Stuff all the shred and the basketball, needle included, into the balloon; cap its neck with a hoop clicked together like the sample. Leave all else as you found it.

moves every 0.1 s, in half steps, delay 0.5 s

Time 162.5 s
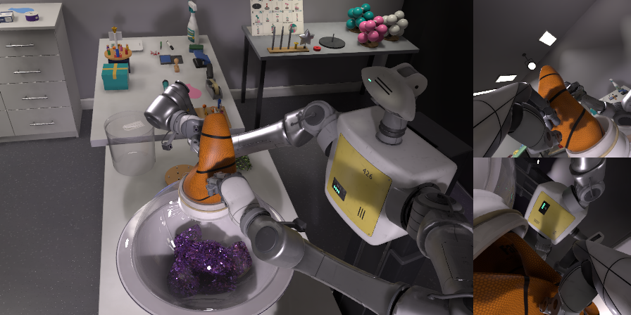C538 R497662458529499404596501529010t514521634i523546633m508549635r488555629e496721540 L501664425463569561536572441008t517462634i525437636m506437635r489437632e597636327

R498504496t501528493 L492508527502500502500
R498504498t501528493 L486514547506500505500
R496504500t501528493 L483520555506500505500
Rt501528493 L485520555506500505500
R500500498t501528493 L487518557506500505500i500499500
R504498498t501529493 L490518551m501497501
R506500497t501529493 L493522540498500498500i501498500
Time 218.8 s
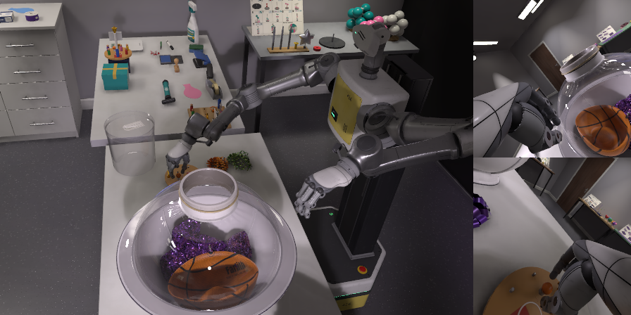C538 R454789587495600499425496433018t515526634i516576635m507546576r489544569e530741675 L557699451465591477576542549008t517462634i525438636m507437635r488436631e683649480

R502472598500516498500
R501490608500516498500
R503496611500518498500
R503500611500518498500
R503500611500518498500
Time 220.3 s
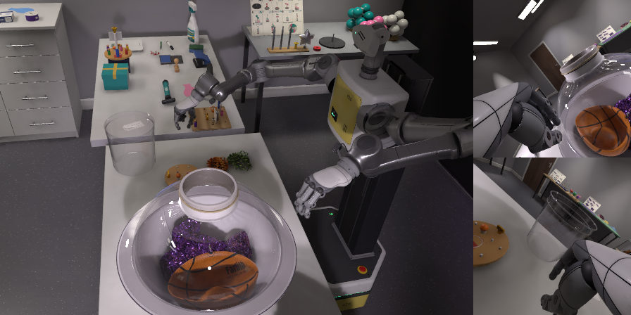C538 R455769653495600499406495465016t515528634i517574635m506547580r489543571e545731724 L557699451465591477576542549008t517462634i525438636m507437635r488436631e683649480

R503498607500518500500e537474541
R503498607500518500500
R503498609500518500500
R505498607500518500500
R503498607500518500500
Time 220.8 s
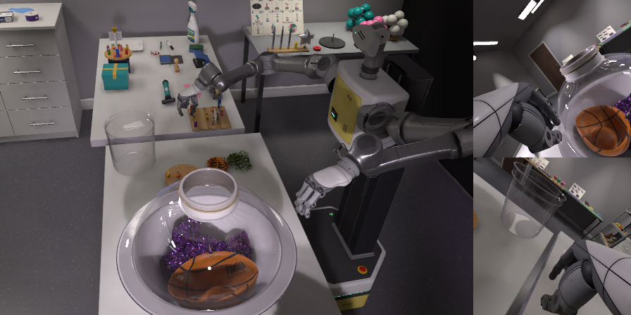C538 R456769681496600500402496481016t515528634i517574635m506547580r489543571e556727737 L557699451465591477576542549008t517462634i525438636m507437635r488436631e683649480

R503500605500518500500
R503516587500514500500
R503534562502510500500
R503540532
R503532512500502500500
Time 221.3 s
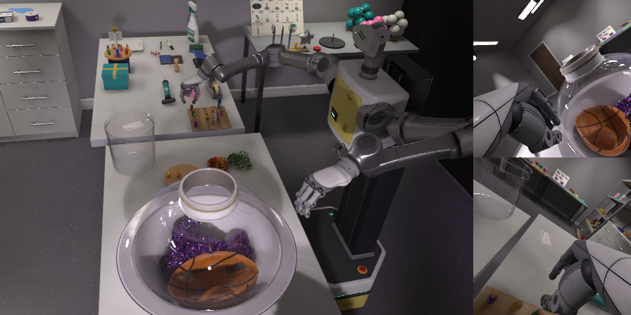C538 R456769709496600500400496497016t515528634i517574635m506547580r489543571e566720746 L557699451465591477576542549008t517462634i525438636m507437635r488436631e683649479

R502516502
hold
hold
hold
hold
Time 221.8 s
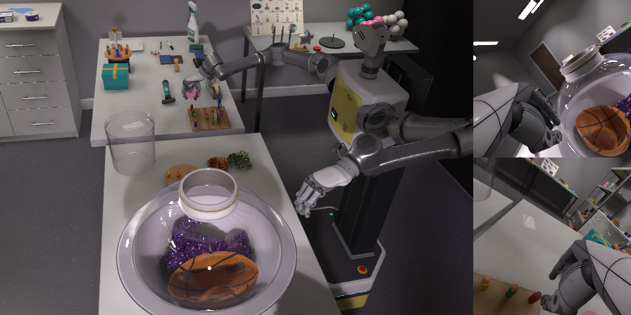C538 R457777724496600500400496505016t515528634i517574635m506547580r489543571e569721748 L557699451465591477576542549008t517462634i525438636m507437635r488436631e683649479

R502498498
R502498496
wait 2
R504520498
R504542500
R502550500
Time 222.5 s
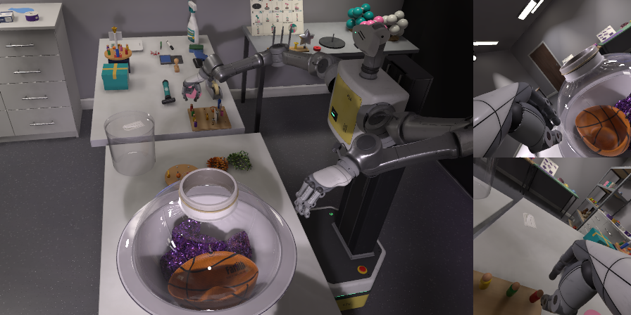C538 R457778723496600500400496505016t515528634i517574635m506547580r489543571e569722748 L557699451465591477576542549008t517462634i525438636m507437635r488436631e683649479

R502540500
R502528498
R502516500
R502506502
R502502500
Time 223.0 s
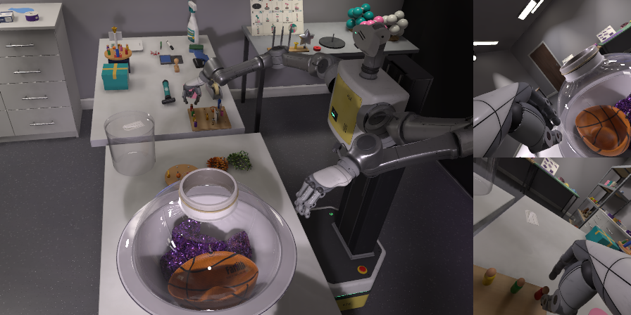C538 R457785723496600500400496505016t515528634i517574635m506547580r489543571e569726747 L557699451465591477576542549008t517462634i525438636m507437635r488436631e683649479

Re496496500
hold
hold
R502496500
hold
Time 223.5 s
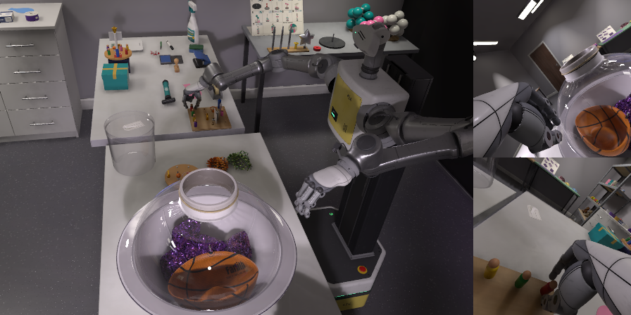C538 R457789723496600500400496505016t515528634i517574635m506547580r489543571e569729746 L557699451465591477576542549008t517462634i525438636m507437635r488436631e683649479

hold
R502496500
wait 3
Rt501502500i500497500
Rt501504500i500495500
hold
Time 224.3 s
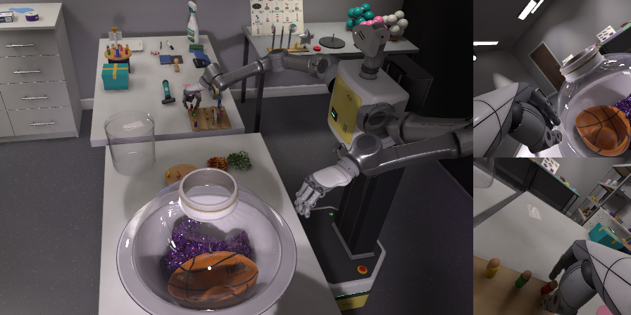C538 R457789723496600500400496505016t515528634i517574635m506547580r489543571e569728746 L557699451465591477576542549008t517462634i525438636m507437635r488436631e683649479

Rt501503500i500495500
Rt500503500i500495500
Ri500495500
Rt500503500i500495500
Rt500503500i500495500
Rt500499500i501494500
Rt500504499i501494498
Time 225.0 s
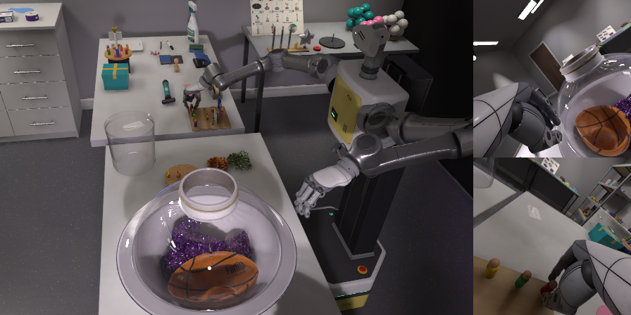C538 R457789723496600500400496505009t516532634i517569636m506547580r489543571e569728746 L557699451465591477576542549008t517462634i525438636m507437635r488436631e683649479

Rt501514495i502486494m500500497r500501498
Rt503525491i504479490r500500497
Rt503526490i504478490m500500496r500500497
Rt503525491m500500497r500500497
Rt502524491i501477489m500500497r500500497
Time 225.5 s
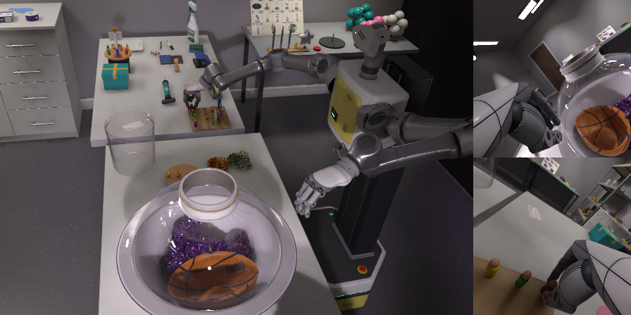C538 R457789723496600500400496505005t516533634i517562636m506547580r489543571e569728746 L557699451465591477576542549008t517462634i525438636m507437635r488436631e683649479

Rt503524491m500500497r500500497
Rt503524491i500477489m500500497r500501497
Rt503524491m500500497r500501497
Rt504524491m500500497r500501497
hold
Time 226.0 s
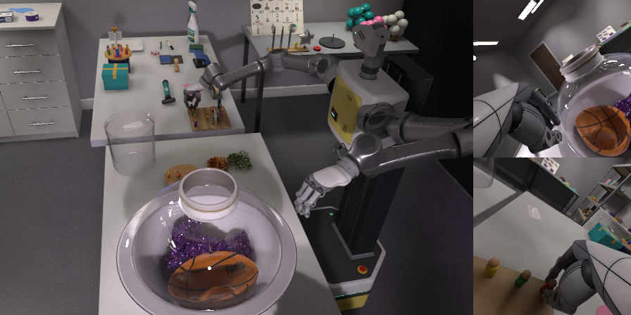C538 R457789723496600500400496505002t516536633i522561635m506547576r489544567e569728746 L557699452465591477576542549008t517462634i525438636m507437635r488436631e683649479

Rt504524491i504478490m500500497r500501498
hold
hold
R502482498t504524491i501477490m500501499r500501499
R502460498
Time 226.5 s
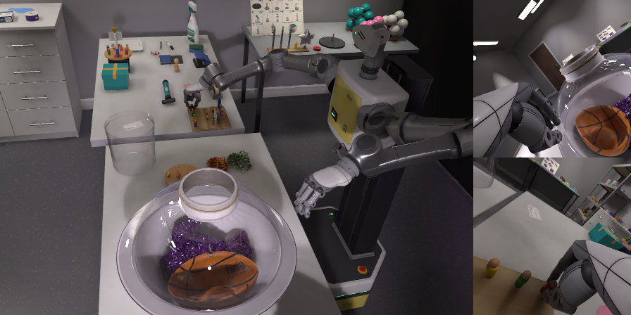C538 R457789723496600500400496505002t516536634i517561635m507548571r489545562e569728746 L557699451465591477576542549008t517462634i525438636m507437635r488436631e683649479

R503426494
R503406484500496500500
R504418452500490500500
R505446418500484500500
R507474396500480498500
